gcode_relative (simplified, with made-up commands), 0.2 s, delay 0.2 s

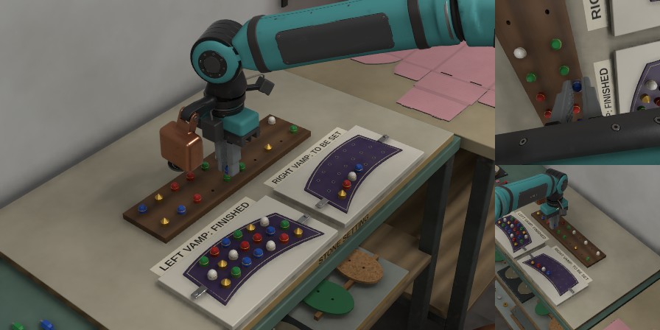R 535 406 878, -1 0 -100, -94 -33 1, 13. Camera -405 901 1648, 70 -40 -59, -51 -86 -3

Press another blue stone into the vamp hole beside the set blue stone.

G91 G1 X-15.2 Y-45.6 Z0.2 A0.0 B0.0 C0.0 S0.0
